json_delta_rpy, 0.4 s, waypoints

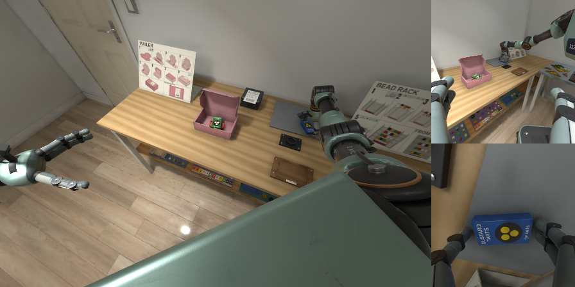R 449 -735 28, -6 -25 -97, 96 -26 0, 103, tips 0 -61 146, 12 59 146, -12 60 147. L 432 218 326, 3 -98 -21, -100 -3 1, 126, tips 0 84 140, 12 -83 141, -12 -83 141. Base. Head -22 55. Camera 119 -27 672, 53 -21 -82, -37 -93 0

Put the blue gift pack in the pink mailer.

{"right": {"position": {"x": -0.1, "y": -0.2, "z": -1.6}, "rotation": {"roll": 0.1, "pitch": 0.3, "yaw": 0.0}, "grip": 0.60, "thumb": {"thumb_x": 0.0, "thumb_y": 14.0, "thumb_z": 0.0}, "index": {"index_x": 0.0, "index_y": -11.6, "index_z": 0.5}, "middle": {"middle_x": 0.0, "middle_y": -13.4, "middle_z": -0.1}}, "left": {"position": {"x": 0.7, "y": -0.8, "z": 0.1}, "rotation": {"roll": 0.2, "pitch": -0.3, "yaw": 0.1}, "index": {"index_x": 0.0, "index_y": 0.1, "index_z": 0.1}, "middle": {"middle_x": 0.0, "middle_y": -0.6, "middle_z": -0.2}}, "base": {"forward": -0.9, "left": -0.2, "turn_left": 0.0}, "head": {"pan": 0.1, "tilt": 0.0}}
